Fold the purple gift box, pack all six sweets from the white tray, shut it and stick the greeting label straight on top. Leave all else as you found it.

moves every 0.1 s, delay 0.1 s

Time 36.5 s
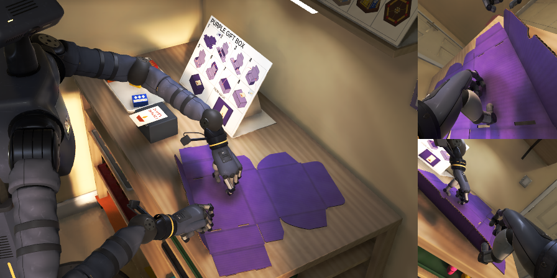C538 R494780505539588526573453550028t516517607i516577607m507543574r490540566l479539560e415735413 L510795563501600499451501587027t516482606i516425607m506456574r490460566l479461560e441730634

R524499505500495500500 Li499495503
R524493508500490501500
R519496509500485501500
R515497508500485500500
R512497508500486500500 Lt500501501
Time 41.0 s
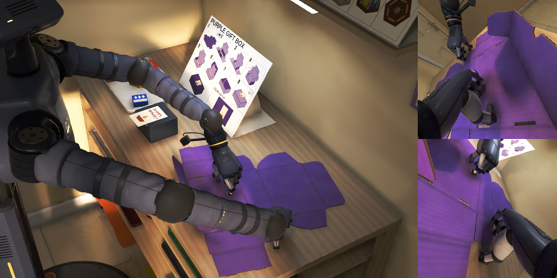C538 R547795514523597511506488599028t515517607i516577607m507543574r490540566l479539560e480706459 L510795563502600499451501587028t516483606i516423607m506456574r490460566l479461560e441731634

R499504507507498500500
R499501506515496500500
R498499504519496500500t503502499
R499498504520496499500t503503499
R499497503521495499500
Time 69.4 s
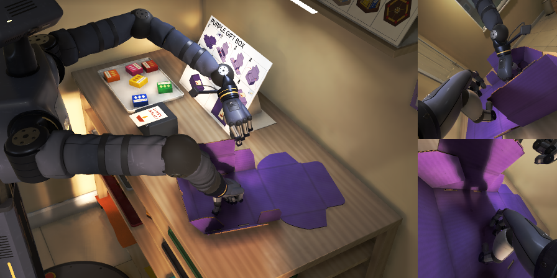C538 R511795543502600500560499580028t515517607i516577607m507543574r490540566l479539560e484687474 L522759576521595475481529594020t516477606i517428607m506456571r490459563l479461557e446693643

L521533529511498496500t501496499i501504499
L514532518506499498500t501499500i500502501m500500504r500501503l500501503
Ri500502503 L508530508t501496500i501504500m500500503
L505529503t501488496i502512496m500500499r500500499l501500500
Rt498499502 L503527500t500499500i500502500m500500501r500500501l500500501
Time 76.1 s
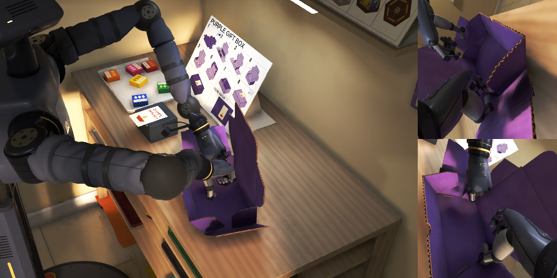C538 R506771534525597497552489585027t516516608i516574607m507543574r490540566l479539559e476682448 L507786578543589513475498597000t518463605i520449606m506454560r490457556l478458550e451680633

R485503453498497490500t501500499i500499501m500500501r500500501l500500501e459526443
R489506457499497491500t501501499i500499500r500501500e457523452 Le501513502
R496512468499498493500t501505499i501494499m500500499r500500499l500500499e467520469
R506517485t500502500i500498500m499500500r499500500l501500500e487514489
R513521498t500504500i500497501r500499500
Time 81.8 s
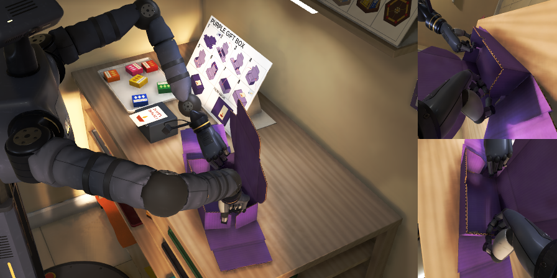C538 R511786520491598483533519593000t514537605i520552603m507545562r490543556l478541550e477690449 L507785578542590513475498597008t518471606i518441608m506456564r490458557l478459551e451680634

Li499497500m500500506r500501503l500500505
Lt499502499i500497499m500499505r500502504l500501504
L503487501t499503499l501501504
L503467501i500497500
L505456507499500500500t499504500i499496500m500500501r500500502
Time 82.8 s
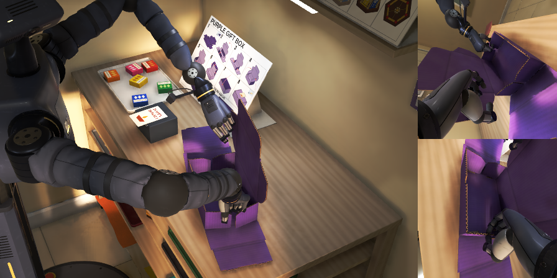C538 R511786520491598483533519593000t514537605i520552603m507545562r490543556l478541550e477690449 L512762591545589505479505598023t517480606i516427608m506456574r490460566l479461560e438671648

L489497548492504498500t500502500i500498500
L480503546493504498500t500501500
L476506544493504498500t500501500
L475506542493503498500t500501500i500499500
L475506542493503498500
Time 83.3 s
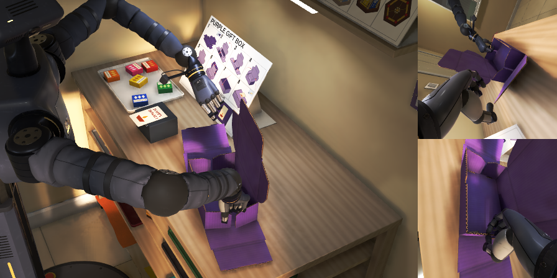C538 R511786520492598483533519593000t514537605i520552603m507545562r490543556l478541550e477690449 L502760615549587490487519597026t517481606i516425608m506456574r490460566l479461560e415687668

L475506542493504498500
L479506537494503498500
L485505528495502499500
L493503516497502500500
hold
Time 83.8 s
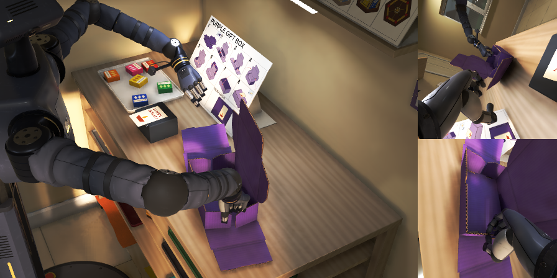C538 R511786520492598483533519593000t514537605i520552603m507545562r490543556l478541550e477690449 L490762633552583478492530595027t517482606i516424608m506456574r490460566l479461560e397695674

L503502501
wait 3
L503501500
hold
L503501500
hold
hold
Lt499501500
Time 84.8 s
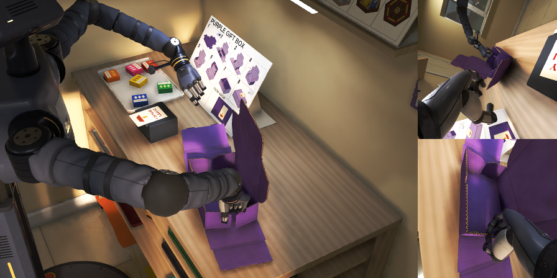C538 R511786520492598483533519593000t514537605i520552603m507545562r490543556l478541550e477690449 L490762633551583477493530595027t517482606i516424608m506456574r490460566l479461560e397695674

Lt500501502i500498503m500500502
Lt501507510i500490512m499498516
Lt502516516i503480516m498485536
Lt498524514i504475512m499453547
Lt498522507i506482505m501441534
Lt500513501i505492500m502457514
Lt499505500m501477501
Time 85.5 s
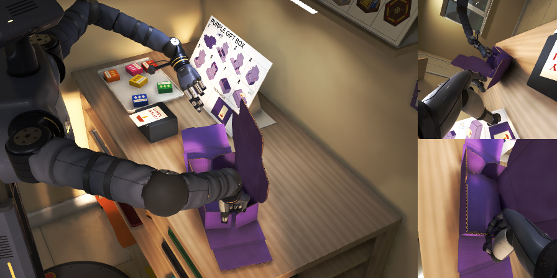C538 R511786520491598483533519593000t514537605i520552603m507545562r490543556l478541550e477690449 L490762633551583478493530595085t516506624i520396625m505417624r490460566l479461560e397695674

Lt499503499
Lm500495500
Li501497499
L502504500t500498501i501499500m500501500
L503511500
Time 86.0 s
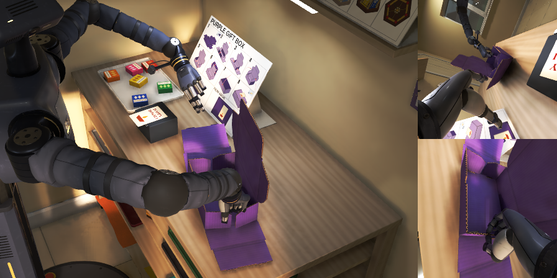C538 R511786520491598483533519593000t514537605i520552603m507545562r490543556l478541550e477690449 L490762633551583477493530595096t515513623i523397625m506394625r490460566l479461560e397695674

L504521499t500494502i500504501m500505500
L505531499t500496501m500505500
L506535496t500491502i500504501m500503500
L507530487t500499500i500500499m500501500
L508517479t500497500i500503500m500505500
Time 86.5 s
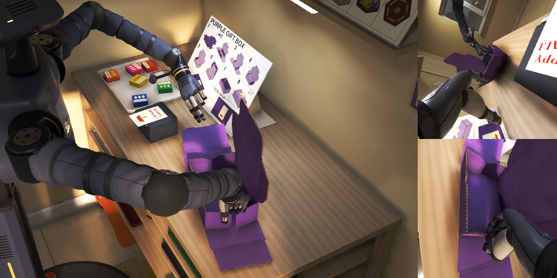C538 R511786520491598483533519593000t514537605i520552603m507545562r490543556l478541550e477690449 L491773633551583477493530595091t515506625i524400626m506399625r490460566l479461560e401700673

L509495475i500503499e509494498
L509480472501499501500t500497500i500505500m500505500
L510475469t500497500i500504500m500504500
L510479466i500505500m500505500
L511483465501500500500t500497500i500504500
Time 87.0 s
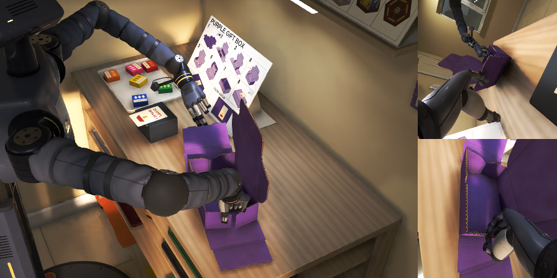C538 R511786520492598483533519593000t514537605i520552603m507545562r490543556l478541550e477690449 L494770619551583479492529595081t515502625i524405625m506405625r490460566l479461560e406698672

L511488464i500503500m500503500
L512492463501499501500t500498499i500502500
L512497463t500498499
L512501464499501500500t500499500m500502500
L511504468496502499500t500499500m501500500
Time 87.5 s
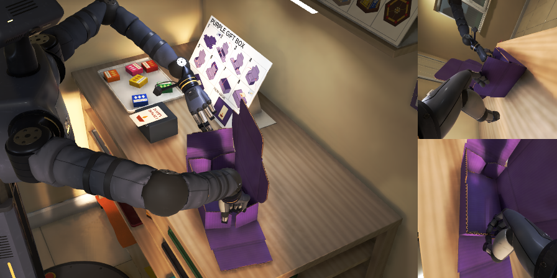C538 R511786520491598483533519593000t514537605i520552603m507545562r490543556l478541550e477690449 L499763600551584480491528596073t515498624i524410625m506410625r490460566l479461560e415693668

L511507473494503498500
L510510477494503499500
L509512479495503499500m500499500
L509515480496502499500t500499500m499500500
L508517480i500495500
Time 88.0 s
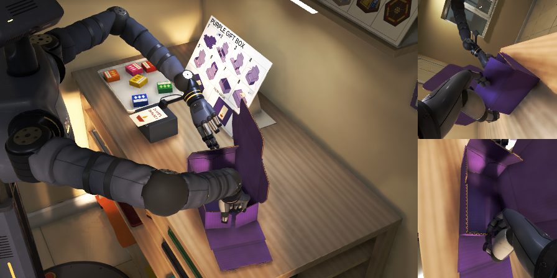C538 R511786521491598483533519593000t514537605i520552603m507545562r490543556l478541550e477690449 L502766585551581471496536593069t515497624i523415626m507410625r490460566l479461560e423701664

L507518483502499501500t500498500i501497500m500501500
L505516486507496502500i501498500
L503514490510495502500t500498500i501500500
L501511494511495503500t500492500i500504500m500504500r500500499l500499499
L501509497510495503500t500486500i500507500m500507499r500500497l501500497
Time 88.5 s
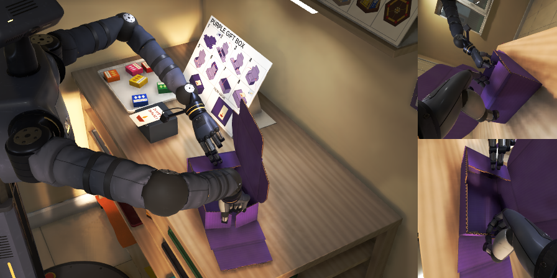C538 R511786521491598483533519593000t514537605i520552603m507545562r490543556l478541550e477690449 L504773577551583477493530595069t516495624i523411625m506411625r490460566l479461560e430702658

L501507498509494503500t501479499i500511500m500511499l501500497
L501509498511494503500t501483498i500512500m500510499r500500497l501499497
L500511497514493504500t500506500i500502500m500498501r500500502l500500502
L499511496516492505500t501506500i500502500m500497501r500500502l500500502
R500513497 L500510497516491505500t502507500i501500500
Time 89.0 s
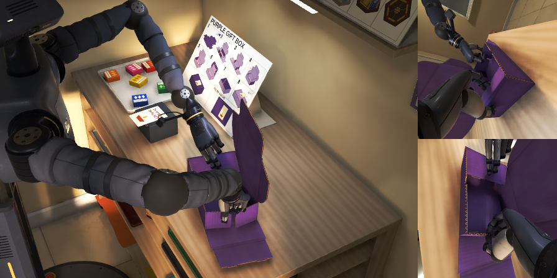C538 R511786521491598483533519593000t514537605i520552603m507545562r490543556l478542550e477690449 L503777577548587500481511598047t513482624i523419626m506422625r490460563l479460557e441686648

L502508501517491504500t501498500m500502500r500500501l500500501e522469456
L505510505516492504500t501491499i500503499m500504499r499500500e517483463
L505512507513493504500i500503499r500500499l500500499e512494475
L505510506507496503500t500493500i500504500m500503500r500500498e506502489
L503507504t500495500i500505500m500503500l500499498e501505501
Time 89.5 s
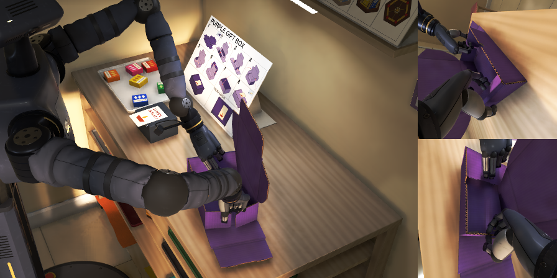C538 R511786521491598483533519593000t514537605i520552603m507545562r490543556l478542550e477690449 L503781578540586530467483593047t516481624i524418625m506422625r490460565l479461559e452672629

L502505504i500505501m500503500e499506505
L502505504501500500500t500496499i500505500m500504499r500499499e498506507
L502505503i500505500e498507507
Lt500497500i499505500m500504500
L502503502
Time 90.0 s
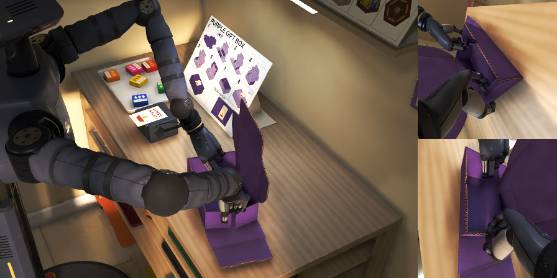C538 R511786521491598483533519593000t514537605i520552603m507545562r490543556l478542550e477690449 L503783580539586533466480592036t516475623i524422625m506426624r490459563l478460557e451676631

Lt500498500i500504500m500503500
Lt500497500i500505500m500503500e499503503
Li500505499m500504499
Lt500497499
L503502501i500505499m500504499
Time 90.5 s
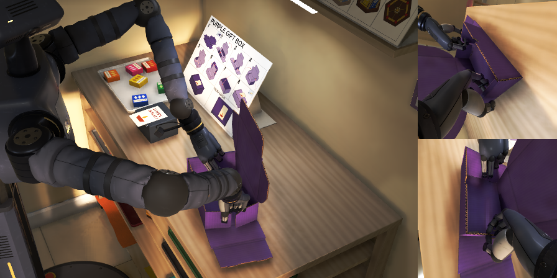C538 R511786521491598483533519593000t514537605i520552603m507545562r490543556l478542550e477690449 L502783580539586533466480592030t516472623i524426626m506428625r490459563l478460557e451677632

Lt499498500
Lm500503500
hold
Lt500499500i499504500m500503500
Lt500498500
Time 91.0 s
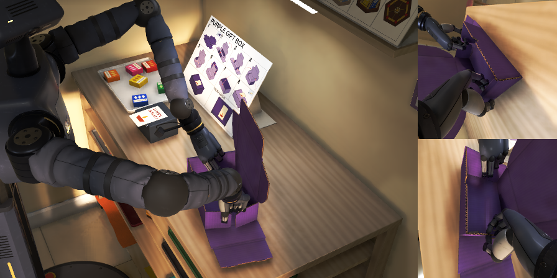C538 R511786521491598483533519593000t514537605i520552603m507545562r490543556l478542550e477690449 L503783580539586533466480592025t515469623i524428625m506430625r490459563l478460557e451677632

Li499504500m500504500
Li500504499m500504499
Lt500498499i500505499m500504499
hold
hold
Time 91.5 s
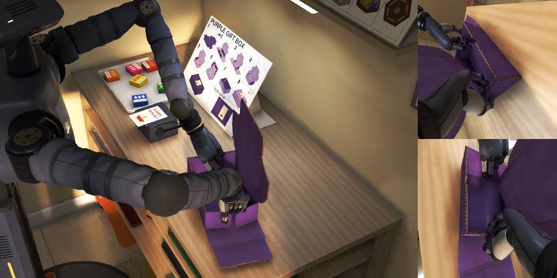C538 R511786521491598483533519593000t514537605i520552603m507545562r490543556l478542550e477690449 L503783580539586533466480592021t515467623i524431625m507433625r490459563l478460557e451677632

Lt500498500m500503499
Lt500497500i500504500m500504499
Lt500496499
Lt501494499i499505499m499505499r500500499l500500499
Lt501492498i499506499m499506499
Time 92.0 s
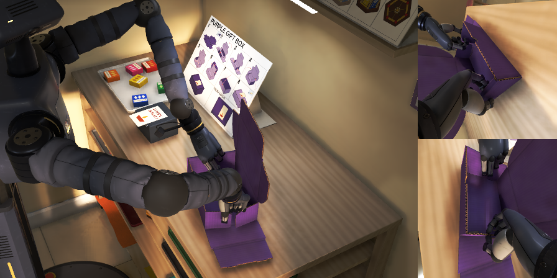C538 R511786521491598483533519593000t514537605i520552603m507545562r490543556l478542550e477690449 L503783580539586533466480592018t515466623i524433625m507434625r490459563l478460557e451677632

Lt501492498
Lt501490497i500506499m500506498
Lt501489497i500506499m500506498r500500499l501500499
Lt501488496i499506498m500506498
L502501498t501486495m500506498
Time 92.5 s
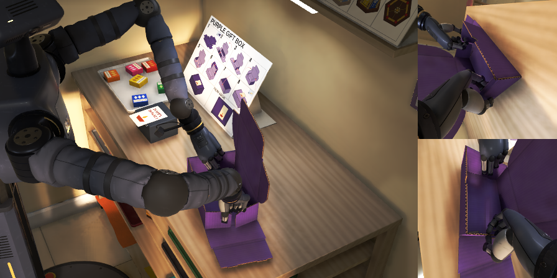C538 R511786521491598483533519593000t514537605i520552603m507545562r490543556l478542550e477690449 L503784581539586533466480592011t516463623i523438625m506438624r490459562l478460556e451677632

Lt501485495i499505499m500506498r499499499
Lt502484494i500504499m500506498l500500499
Lt502483494i500504499
Lt502481493i500505499m499507498r500500499
L502503498t502480492i499506498m499508497
L502506499499500502500i499507498m499509497r500500498l500499499
